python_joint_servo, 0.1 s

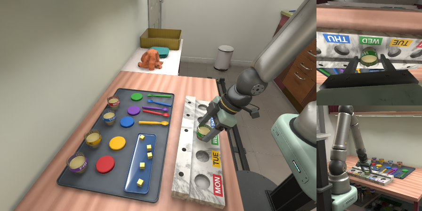R joints -9 15 -3 143 -2 -2 3, 432 37 60, 40 3 -91, -8 100 -1, 67. Torso joints 475. Base. Camera 549 442 491, 10 -77 -63, -99 -13 1
arm.servo_j([-0.154, 0.255, -0.057, 2.500, -0.032, -0.031, 0.050])
arm.gripper.move(0.067)
torso.move(0.475)
base.move(0.000, 0.000, 0.000)

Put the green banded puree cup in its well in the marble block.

arm.servo_j([-0.159, 0.256, -0.061, 2.500, -0.031, -0.032, 0.050])
arm.gripper.move(0.072)
